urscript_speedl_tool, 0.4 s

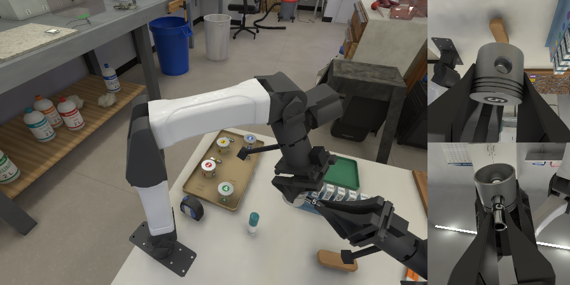R 238 440 261, -78 -17 60, -62 9 -78, 15. L 186 433 302, 44 84 -31, 63 -4 78, 51. Camera 651, 0 68 73, 100 0 0

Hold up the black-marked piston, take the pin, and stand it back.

speedl(in_tool([0.001, 0.000, 0.005, -0.01, -0.01, 0.00]), a=5) # right
rq_move(242) # right
speedl(in_tool([0.000, 0.000, 0.000, 0.00, 0.00, 0.00]), a=5) # left
rq_move(115) # left
